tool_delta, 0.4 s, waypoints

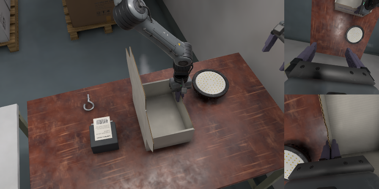R 177 1019 719, 4 98 -17, -97 0 -23, 7. L 472 656 640, -15 98 -11, -29 7 96, 94. Base. Camera 1102, 0 81 59, 100 0 0

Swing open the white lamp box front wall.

R472530495509500450499 L500500500
